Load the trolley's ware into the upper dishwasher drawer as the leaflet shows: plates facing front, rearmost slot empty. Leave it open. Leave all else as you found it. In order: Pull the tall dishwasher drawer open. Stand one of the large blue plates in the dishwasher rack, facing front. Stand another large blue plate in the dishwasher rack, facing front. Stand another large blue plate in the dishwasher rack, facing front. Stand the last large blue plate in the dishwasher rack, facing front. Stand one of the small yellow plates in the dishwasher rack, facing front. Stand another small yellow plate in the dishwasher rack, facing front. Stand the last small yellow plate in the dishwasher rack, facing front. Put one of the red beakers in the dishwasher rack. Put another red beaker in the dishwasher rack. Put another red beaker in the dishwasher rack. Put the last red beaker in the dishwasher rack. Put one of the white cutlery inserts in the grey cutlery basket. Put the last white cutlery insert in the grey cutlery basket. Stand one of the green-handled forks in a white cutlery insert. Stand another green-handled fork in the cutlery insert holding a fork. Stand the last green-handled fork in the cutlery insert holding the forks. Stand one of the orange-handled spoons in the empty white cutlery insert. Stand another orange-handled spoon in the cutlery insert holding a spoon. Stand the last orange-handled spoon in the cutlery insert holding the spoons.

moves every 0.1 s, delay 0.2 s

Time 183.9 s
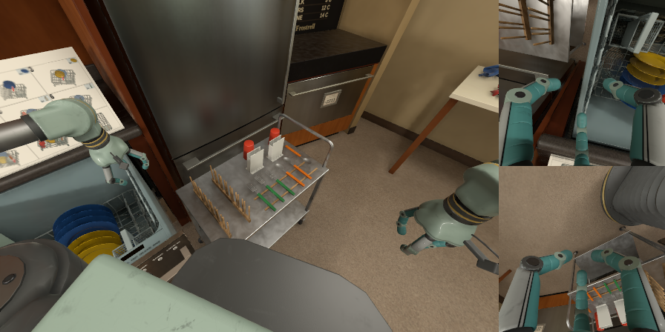C549 R599619293500600500406500534033t500475646i522512646m479512647e639560234 L399620352503599517482517403073t500545646i538477646m461478646e362552280 E520548

B512485481
B506494491
B510498489
B520497479
B532493465
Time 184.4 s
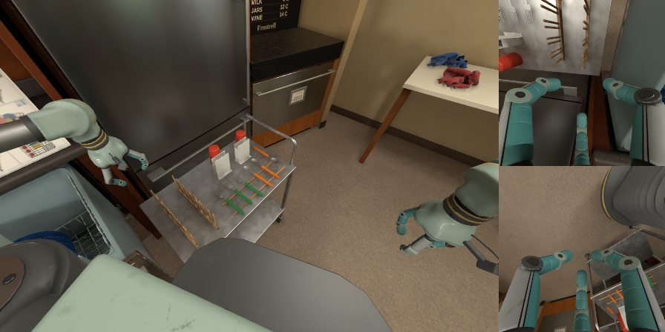C549 R598619293499600500406499534033t500475646i522512646m479512647e638560235 L398620351502599517482517403073t500545646i538477646m461478646e360552280 E520548

B542490455
B550487446
B555486441
B557485438
B555486439
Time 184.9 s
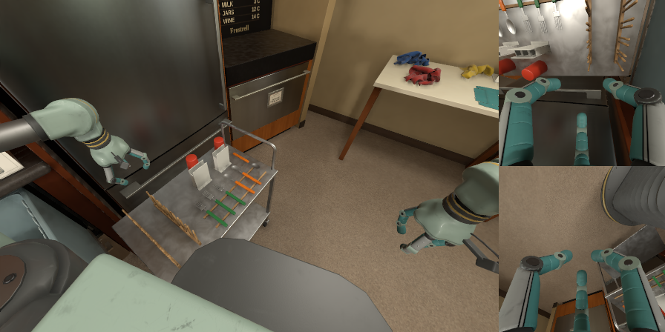C549 R600619294500600500406500534033t500475646i522512646m479512647e641560236 L400620352503599517482517403073t500545646i538477646m461478646e364552282 E520548

B551486443
B545488450
B538491458
B528494469
B516496482
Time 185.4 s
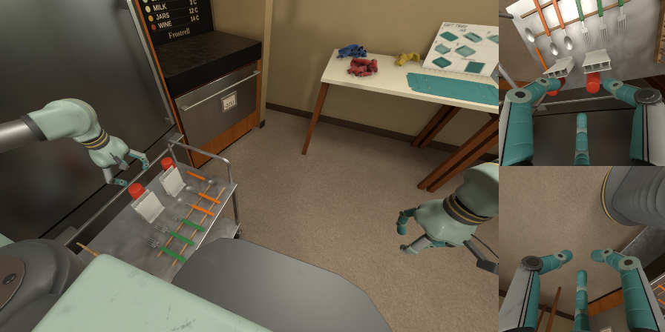C549 R599619293500600500406500534033t500475646i522512646m479512647e640560234 L399620351503599517482517403073t500545646i538477646m461478646e363552280 E520548

hold
hold
hold
hold
hold
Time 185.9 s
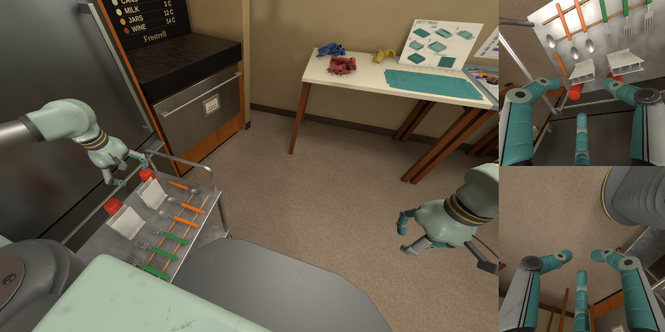C549 R599619292500600500406500534033t500475646i522512646m479512647e640560234 L399620351503599517482517403073t500545646i538477646m461478646e362552280 E520548

hold
hold
hold
hold
hold
